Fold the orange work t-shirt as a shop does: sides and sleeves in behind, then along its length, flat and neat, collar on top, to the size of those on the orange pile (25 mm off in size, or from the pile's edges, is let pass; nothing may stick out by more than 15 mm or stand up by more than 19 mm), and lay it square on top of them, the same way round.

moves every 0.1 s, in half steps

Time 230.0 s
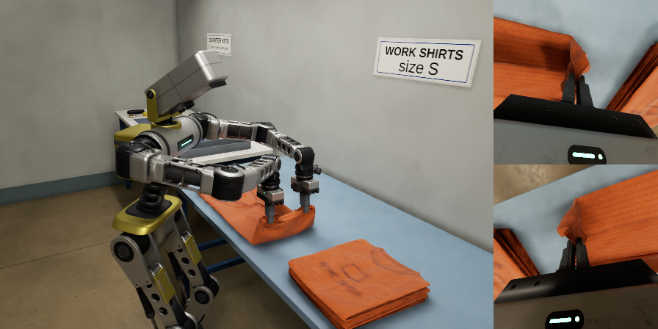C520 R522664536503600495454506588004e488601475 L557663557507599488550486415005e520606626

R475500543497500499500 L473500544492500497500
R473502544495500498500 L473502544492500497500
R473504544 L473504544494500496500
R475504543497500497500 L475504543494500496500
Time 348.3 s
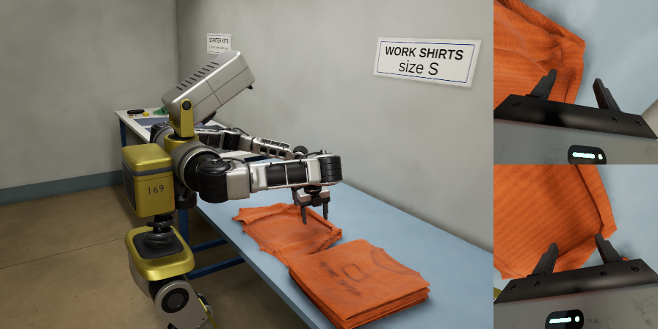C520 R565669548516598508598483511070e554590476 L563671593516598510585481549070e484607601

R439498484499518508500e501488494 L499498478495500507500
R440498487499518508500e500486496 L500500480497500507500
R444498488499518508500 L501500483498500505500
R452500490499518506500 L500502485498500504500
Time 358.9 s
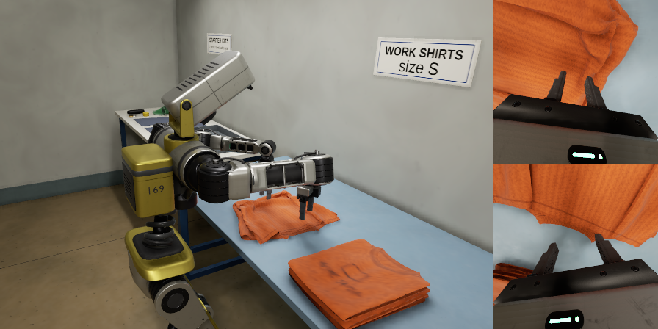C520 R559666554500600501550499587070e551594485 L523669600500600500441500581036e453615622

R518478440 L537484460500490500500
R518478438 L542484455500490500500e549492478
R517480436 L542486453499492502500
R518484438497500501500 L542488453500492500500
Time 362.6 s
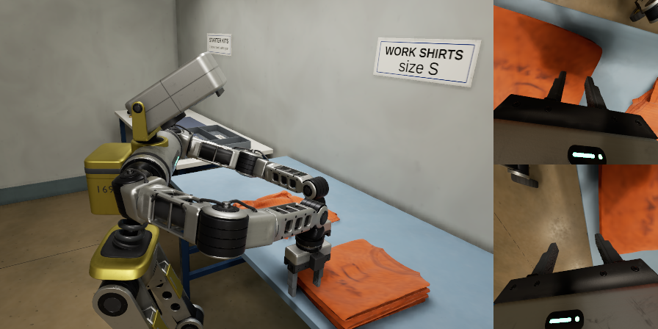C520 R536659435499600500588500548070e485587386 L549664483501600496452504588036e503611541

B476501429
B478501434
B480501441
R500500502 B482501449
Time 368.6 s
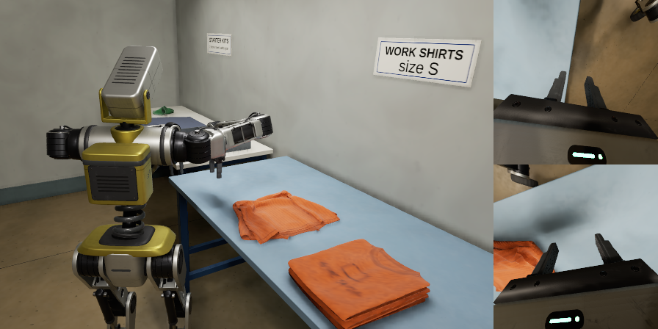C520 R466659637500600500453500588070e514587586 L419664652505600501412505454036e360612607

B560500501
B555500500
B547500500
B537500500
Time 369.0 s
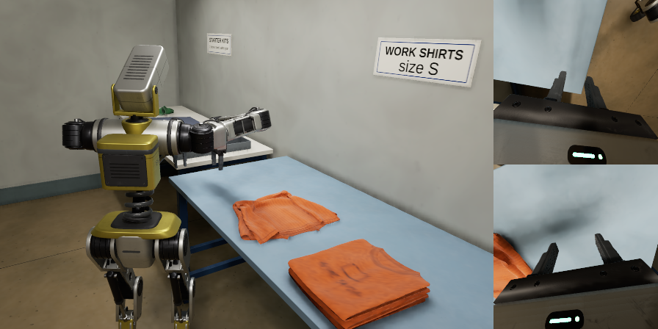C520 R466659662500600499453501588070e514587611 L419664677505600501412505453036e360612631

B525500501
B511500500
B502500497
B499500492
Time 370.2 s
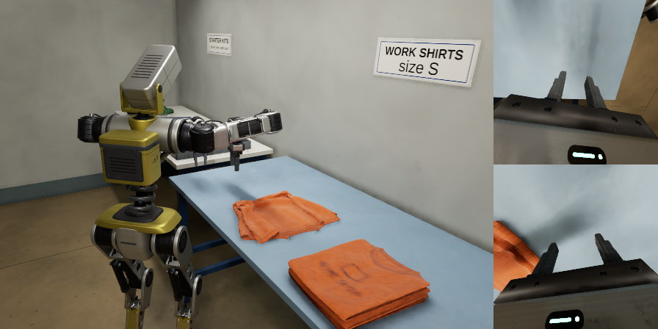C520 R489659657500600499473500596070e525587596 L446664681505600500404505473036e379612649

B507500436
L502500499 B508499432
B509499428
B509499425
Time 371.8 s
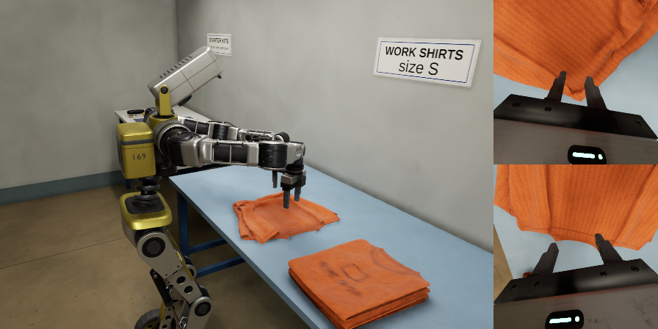C520 R545659558499600500562500578070e517587494 L540664608503600496422504562036e474611643

B508499434
B507499439
B507500444
L500500502 B506500449
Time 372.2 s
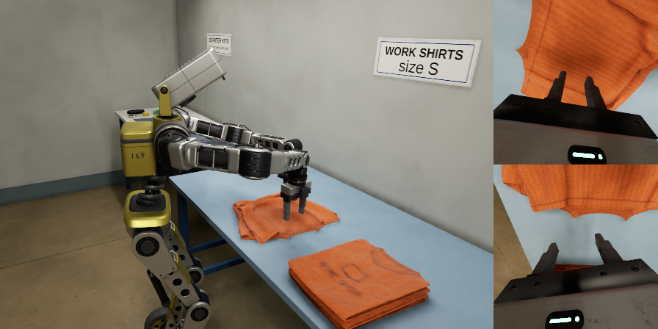C520 R544659535499600500576500565070e504587477 L548664584502600496435504576036e491611632

R500500502 B505500455
B504500461
B504500467
B503500474
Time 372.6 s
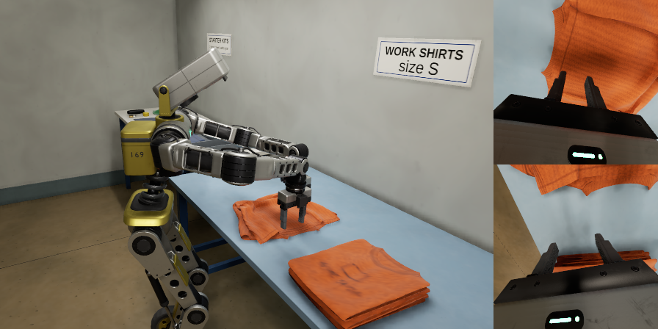C520 R541659520499600500583500555070e494587468 L551664569501600495445505583036e500611623

B503500481
R500500502 L500500502 B502500488
hold
L500500502
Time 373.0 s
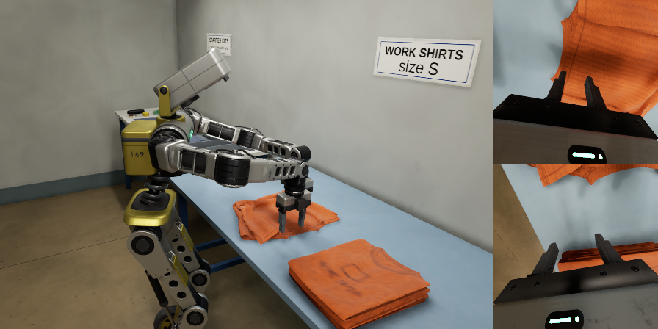C520 R540659516499600500585501552070e491587465 L552664564501600495448505586036e503612620

hold
hold
hold
L500508498
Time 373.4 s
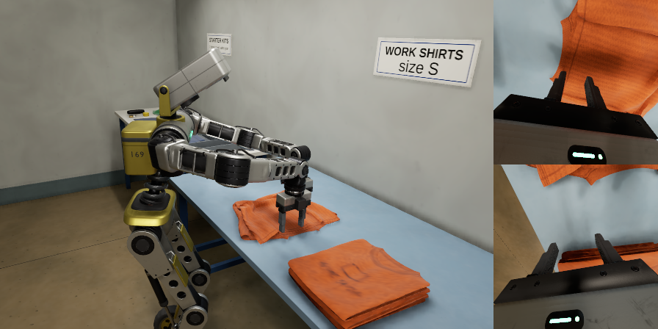C520 R540659516499600500585501552070e491587465 L551664564501600495448505585036e503612620

L502516496
L502520494
L504522492
L504526492
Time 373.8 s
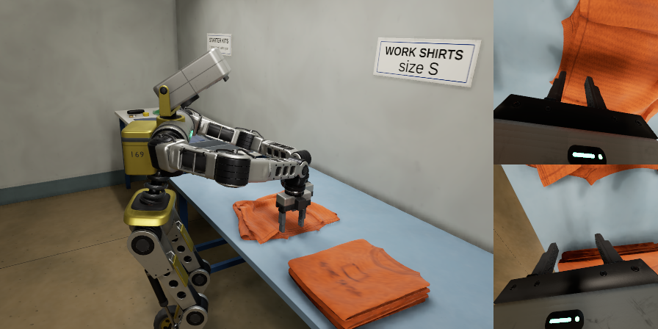C520 R540659516499600500585501552070e491587465 L552669563501600495448505585036e502613618

L502530492502502498500
L504530492
L504530492
L504530490
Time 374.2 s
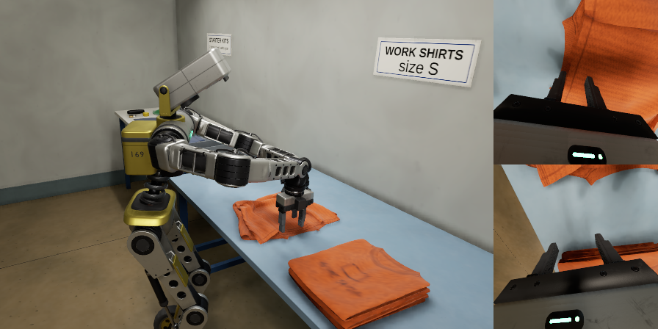C520 R540659516499600500585501552070e491587465 L553676561502600496449504586036e501615614

L504530492
L504526492
L502524494
L502522494
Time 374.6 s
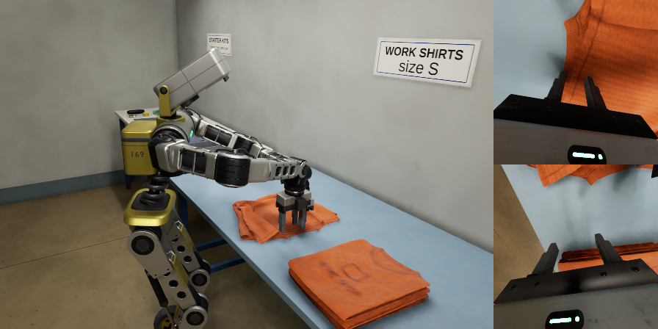C520 R540659516499600500585501552070e491587465 L553682559502600496449504586036e499617610

L502518496
hold
L500502498
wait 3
L500502500
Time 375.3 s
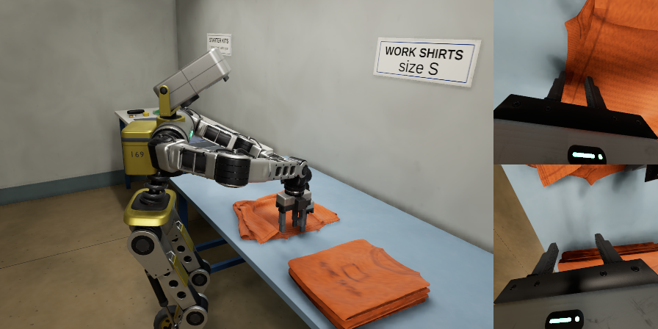C520 R540659516499600500585501552070e491587465 L553683559502600496449504586036e499617608

L500506500
L500506500
L500506500
hold
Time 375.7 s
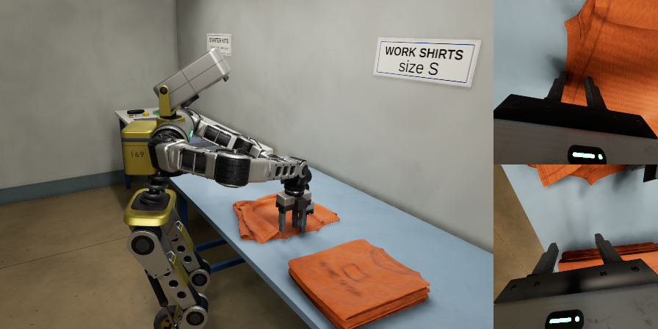C520 R540659516499600500585501552070e491587465 L553684559502600496449504586036e498618607

L500504500
hold
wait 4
L500504500500502500497
L498504502
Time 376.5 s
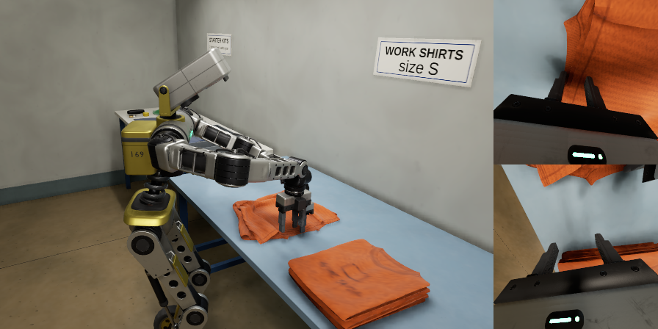C520 R540659516499600500585501552070e491587465 L553684559502600497450504586033e498618607

L498502504
L498504506500500500497
L498504506
L496504506500500500497
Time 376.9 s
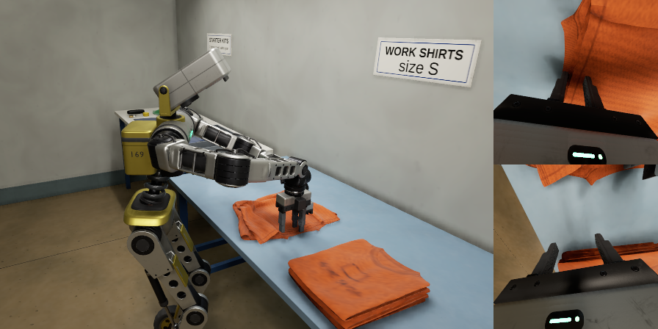C520 R540659516499600500585501552070e491587465 L553684559502600497450504586027e498618608

L496504506
L498504506500500500497
L498504506
L498504506500498500497
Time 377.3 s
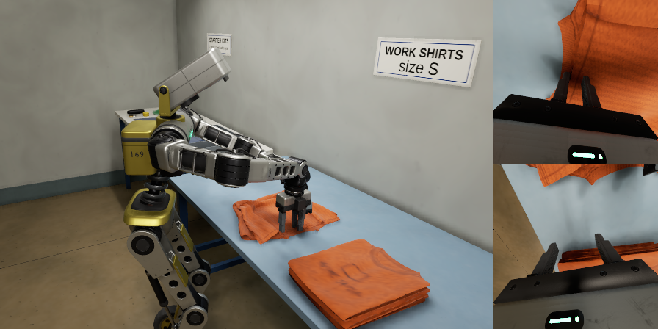C520 R540659516499600500585501552070e491587465 L552684560502600497450504586021e499619610

L496504508
L496504508500500500497
hold
L498504506500500500497
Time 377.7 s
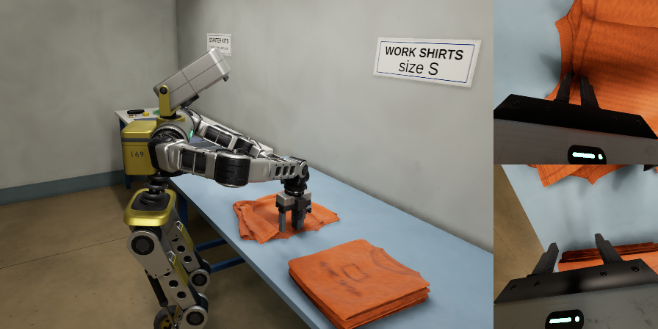C520 R540659516499600500585501552070e491587465 L552684561502600496449504586015e499620612

L498506506
L498506504500500500497
hold
L500504502500500500497
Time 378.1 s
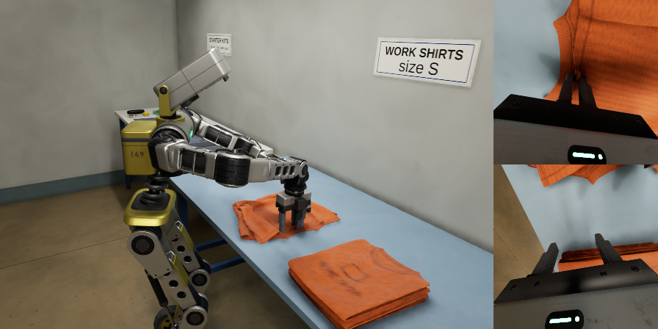C520 R540659516499600500585501552070e491587465 L551685562502600496449504586009e499620614

hold
L500504500500500500497
hold
L500504500500500500497
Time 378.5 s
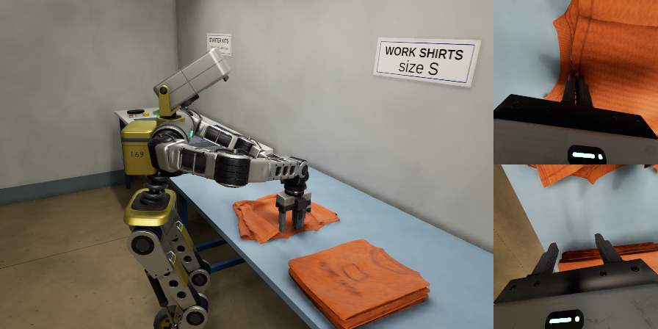C520 R540659516499600500585501552070e491587465 L552685562502600496449504586003e499620614

hold
hold
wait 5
L498492502
L496484506
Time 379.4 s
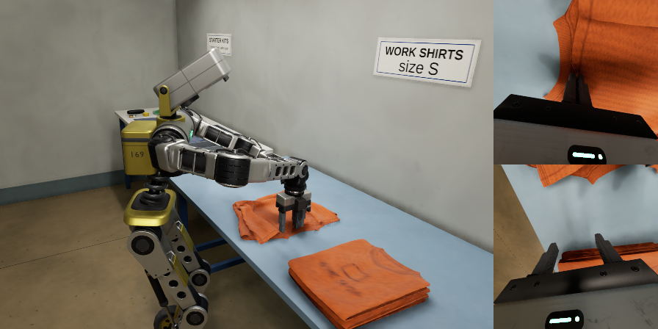C520 R540659516499600500585501552070e491587465 L551683562502600496449504586003e499620614

L496476508
L496470508
L494466510
L493466514498500500500
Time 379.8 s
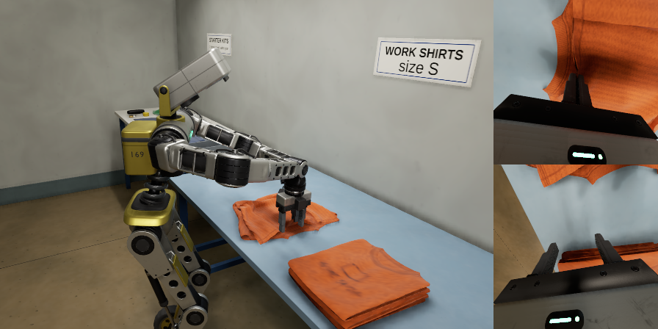C520 R540659516499600500585501552070e491587465 L550677564502600496449505586003e500619619

L491466516
L489468521
L487470523
L485474527
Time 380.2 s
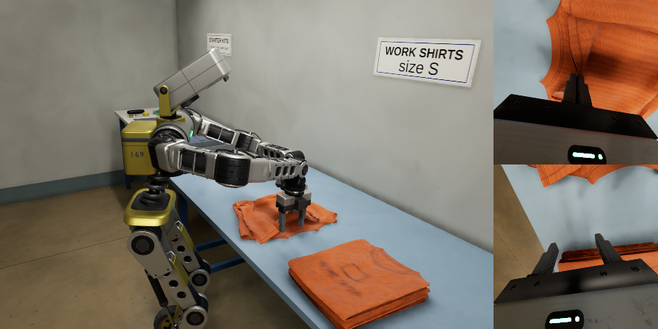C520 R540659516499600500585501552070e491587465 L548670569503600495449505586003e501618627

L483476529
L483478529
L485482527
L487484525
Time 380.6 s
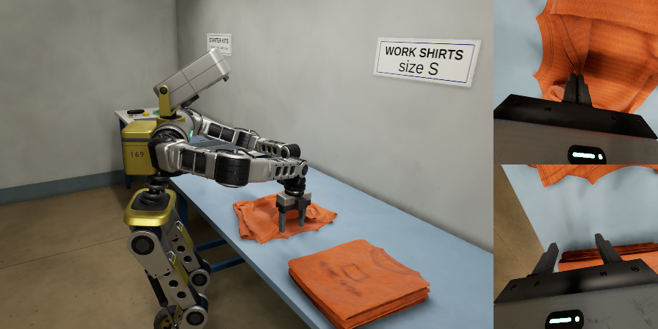C520 R540659516499600500585501552070e491587465 L544665575503600495449505586003e500618635

L487486523
L489490521e499492524
L494494510
hold
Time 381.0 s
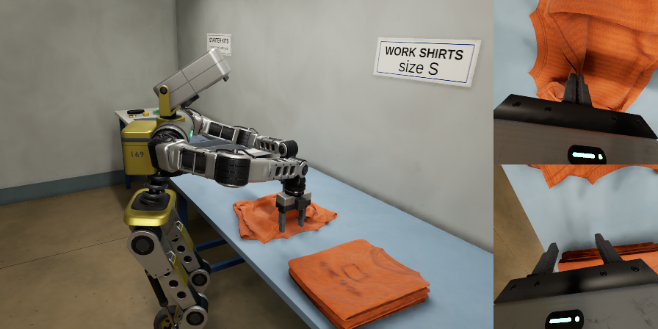C520 R540659516499600500585501552070e491587465 L542663579502600495449505586003e500617640

L500500500
hold
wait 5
R500500502 L500496500
R500500508 L498482504
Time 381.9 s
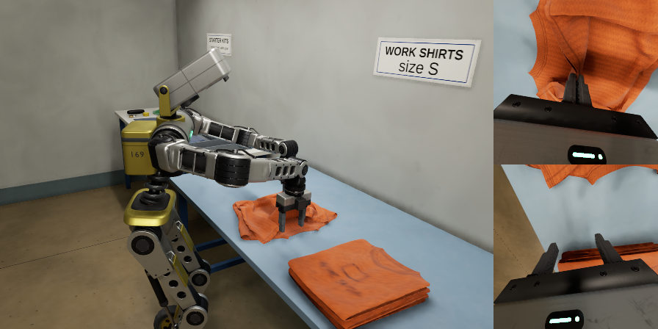C520 R540659516499600500585501552070e491587465 L542663579502600496449505586003e500616640

R503502514 L496466508498500498500
R503502518 L494458510
R503502518 L493458512
R505504518 L493460514
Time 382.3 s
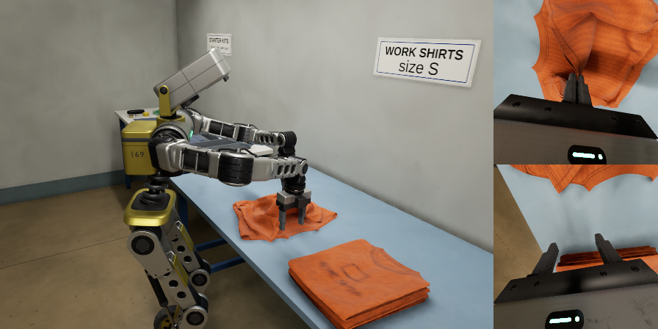C520 R540659520499600500585501552070e493587467 L541654581503600495449506586003e500614643

R505506520500502500500 L493462516498500500500
R503506520 L493462516
R503504522 L491462516
R505506522 L491464516500500498500e499472524
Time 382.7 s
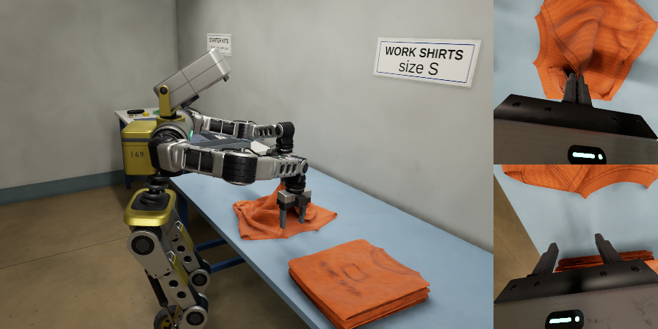C520 R541660525499600500586501551070e496588471 L539646585504600493449507586003e500611647

R505508522 L491466518e497466530
R505508522 L489466521498500500500e495474528
R505506522500500498500 L489468521e495478524
R503508522 L489470521498502500500e493478526
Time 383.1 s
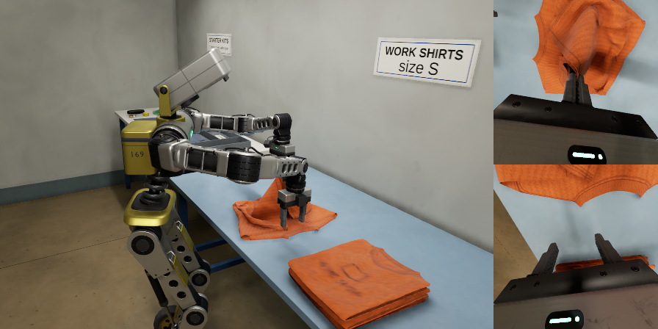C520 R542662529500600500586500551070e499589474 L537638589504600492449509586003e499604652

R503508522 L489472523e491472530
R505508524 L487472523498500498500e491474528
R507508526 L487474523e491480524
R505510526 L487476525e487480529
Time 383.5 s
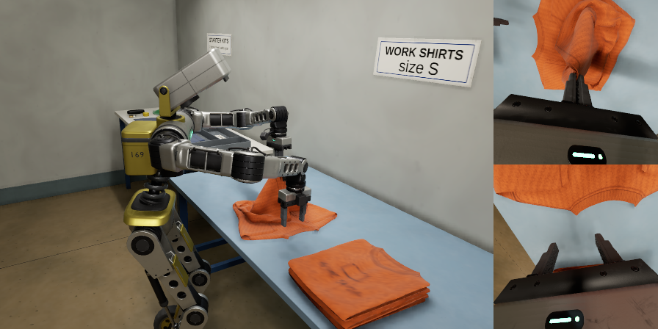C520 R543664535500600500586500551070e501590479 L534632594505599491450510586003e498599658

R505512526 L487478525498500500500e485474531
R505516526 L487478525
R505518526 L485478527498500498500
R507518526 L485480529496500498500
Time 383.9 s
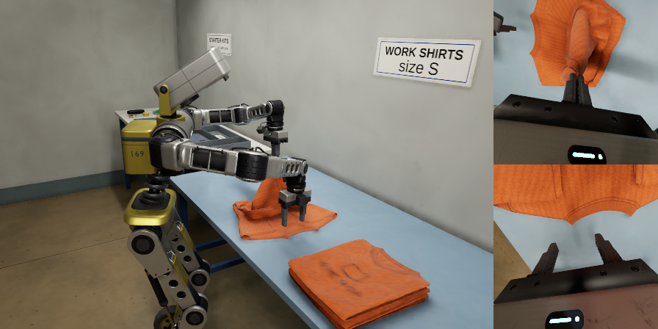C520 R545667540500600500586500551070e504591484 L531628600507599490450512586003e494595665

R507518528 L483480531496500498500
R505518530 L483482533496500498500
R505520530 L481482533
R507522532 L480482535498500498500
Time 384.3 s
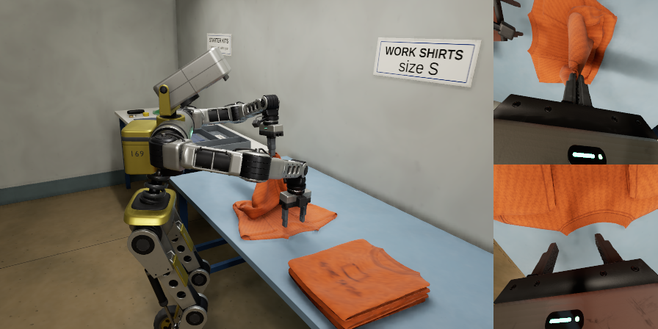C520 R546672547500600500586500551070e506594490 L527624607508599487450515585003e489595672

R507524530 L480482537498500498500
R507524530 L480484539496500498500
R507524532 L480486539
R508526534 L478488539496500500500
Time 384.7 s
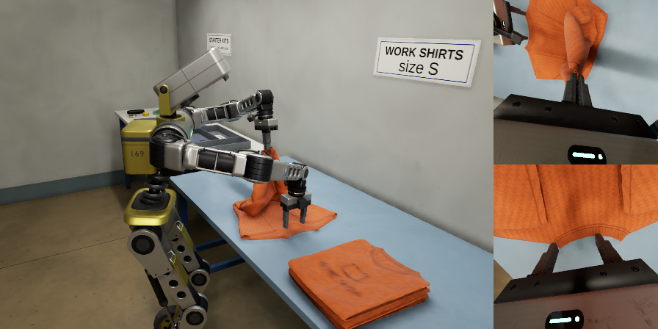C520 R548677554500600500586500551070e509598497 L523620616509598485450518585003e483594679

R508526534 L478488541496500498500
R507528532 L476490543
R507526530 L478492539498500498500
R503516520 L485496523
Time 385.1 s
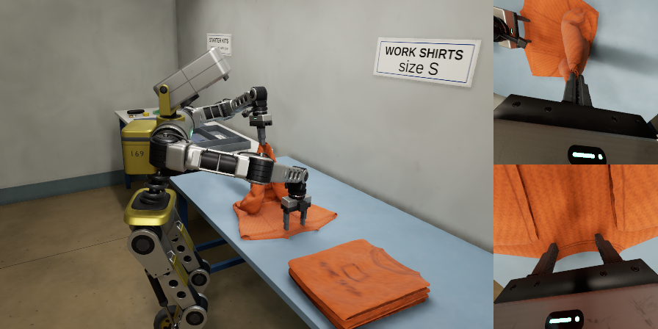C520 R549683560500600500586500551070e510602505 L518618624511598482450521584003e474594687

L496498508
hold
hold
hold
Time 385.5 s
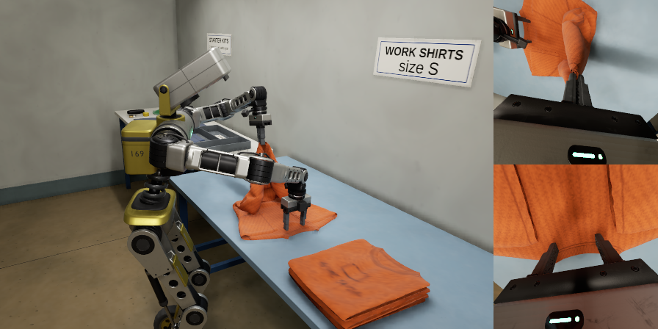C520 R549683561500600500586500551070e510603506 L518618625511598482450521584003e473594687

R500502500
R500504500
R500508500
R500508500
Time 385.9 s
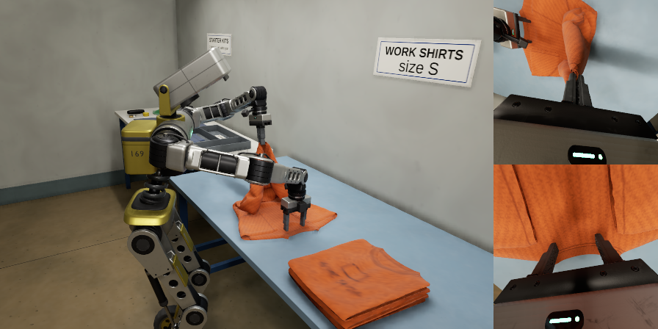C520 R549684561500600500586500551070e510603506 L518618625511598482450521584003e473594687

R500508500
R500506500
R500506500
R500508500
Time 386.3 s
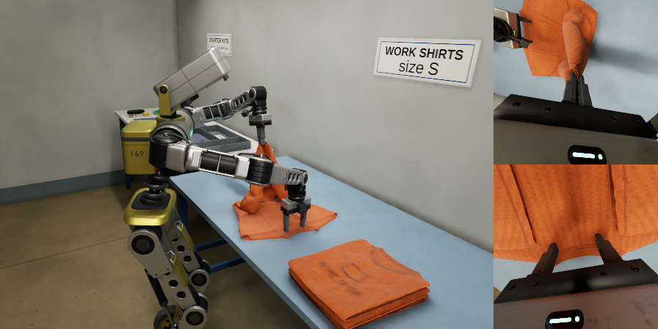C520 R549685561500600500586500551070e510604507 L518618625511598482450521584003e473594687

L500500500
hold
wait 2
L491502520498500500500
L480504541496500498500
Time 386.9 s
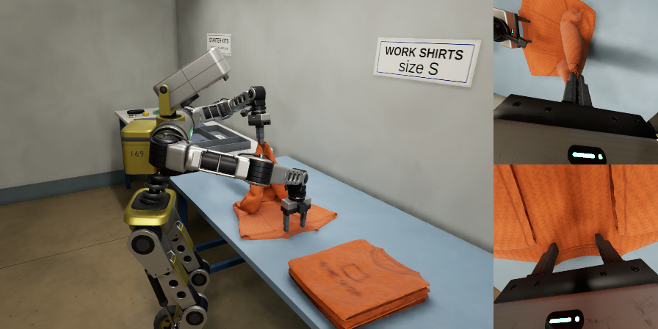C520 R549685561500600500586500551070e510604507 L516618628511598481451522584003e471595689

L474506547494500498500
L476508545494500498500
L476510545496500498500
L476512545496500496500
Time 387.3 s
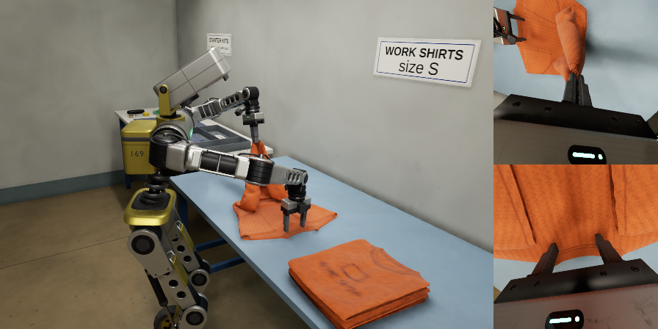C520 R549685561500600500586500551070e510604507 L510620638513597478451526583003e457595696

L478514545494500496500
L478516543494500498500
L478518543496500498500
L480518541496500498500
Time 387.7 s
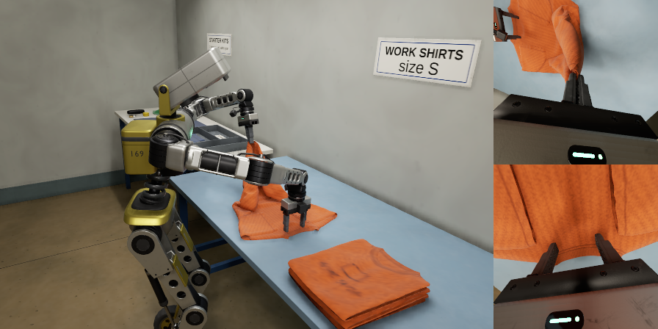C520 R549685561500600500586500551070e510604507 L505624647515595474452530582003e442594700

L480518541496500498500
L480518541496500496500
L480520539496500496500
L480522539494500498500e444488499
